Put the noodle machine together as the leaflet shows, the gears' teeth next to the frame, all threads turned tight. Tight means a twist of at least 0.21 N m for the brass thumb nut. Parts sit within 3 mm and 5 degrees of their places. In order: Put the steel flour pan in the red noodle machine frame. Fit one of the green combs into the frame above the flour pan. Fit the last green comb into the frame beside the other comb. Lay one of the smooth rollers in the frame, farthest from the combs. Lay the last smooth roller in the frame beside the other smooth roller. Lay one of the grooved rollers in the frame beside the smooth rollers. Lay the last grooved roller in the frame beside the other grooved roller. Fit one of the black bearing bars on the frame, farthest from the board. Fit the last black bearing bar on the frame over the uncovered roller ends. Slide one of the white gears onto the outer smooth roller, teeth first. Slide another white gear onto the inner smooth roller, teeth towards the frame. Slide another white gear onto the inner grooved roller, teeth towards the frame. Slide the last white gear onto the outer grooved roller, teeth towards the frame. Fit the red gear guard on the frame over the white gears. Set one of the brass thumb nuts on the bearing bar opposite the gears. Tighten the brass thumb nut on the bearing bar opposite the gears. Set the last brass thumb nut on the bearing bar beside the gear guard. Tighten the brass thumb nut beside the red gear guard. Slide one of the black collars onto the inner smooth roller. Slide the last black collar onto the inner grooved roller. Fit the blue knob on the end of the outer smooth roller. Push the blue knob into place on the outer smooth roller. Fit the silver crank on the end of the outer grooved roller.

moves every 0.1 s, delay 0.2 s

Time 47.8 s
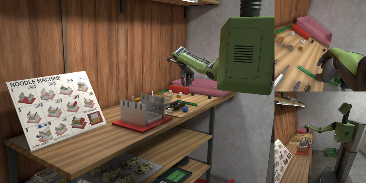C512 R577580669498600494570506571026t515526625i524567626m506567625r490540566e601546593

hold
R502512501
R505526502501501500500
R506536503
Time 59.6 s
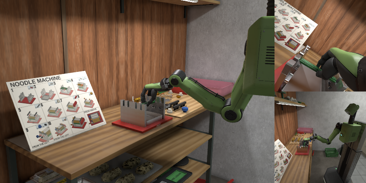C512 R512588585470593520429464561009t515535624i524559626m506559625r489543556e607584540

R501507499
R502504498499500500500
R503502497
R503501497500500499500
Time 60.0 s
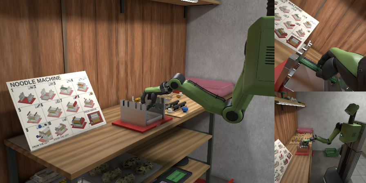C512 R512592585471594519429465561009t515535624i524559626m506559625r489543556e608584539

R502501498
hold
R502501498
hold
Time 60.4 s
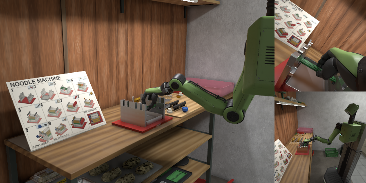C512 R513593584471594519428466561009t515536624i524560626m506560625r489543556e609584539

Rt502513496i498490496
hold
hold
R500499499500500500500
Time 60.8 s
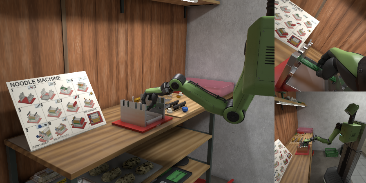C512 R513593584471594519428466561009t515536624i524560626m507561625r489543556e609585539

hold
hold
hold
hold
hold
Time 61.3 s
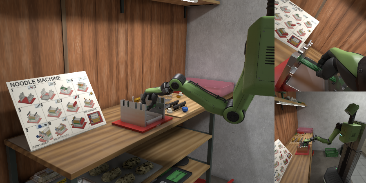C512 R513593584471594519428466561009t515536624i524560626m506560625r489543556e609585539

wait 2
Rt501509497i499493498m499494498
Rt500503499i500498499m500498499
Rt500499500i500501500m500501500
Rt500498500i500502500m500502500
R500500500t500497500i500503500m500503500
Rt500495500i500504500m500504500
Rt500492500i499506500m500507500r500498505
Rm500504500r501497506
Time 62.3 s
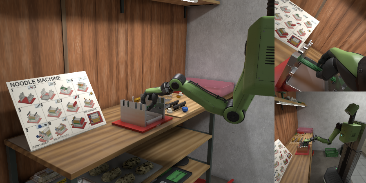C512 R513593584471594519428466561016t515533624i524563626m506564625r489543556e609585539

Rr501498507
Rr500500505
Rr500500504
hold
